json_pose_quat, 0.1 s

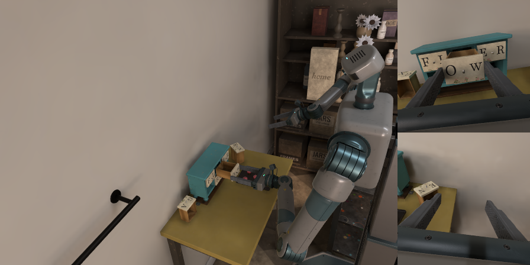R 512 -431 228, 90 0 -44, 0 -100 0, 98. L 573 3 150, 100 -3 -4, -3 -100 -1, 87. Base. Camera 54 1116 1199, 46 -71 -53, -87 -48 -11
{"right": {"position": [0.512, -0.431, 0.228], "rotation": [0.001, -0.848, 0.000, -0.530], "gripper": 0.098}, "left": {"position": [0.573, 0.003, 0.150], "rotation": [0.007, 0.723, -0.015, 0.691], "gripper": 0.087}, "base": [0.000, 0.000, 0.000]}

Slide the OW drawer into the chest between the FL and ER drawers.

{"right": {"position": [0.512, -0.430, 0.228]}, "left": {"position": [0.580, 0.001, 0.150], "rotation": [-0.005, 0.710, 0.000, 0.705], "gripper": 0.077}}
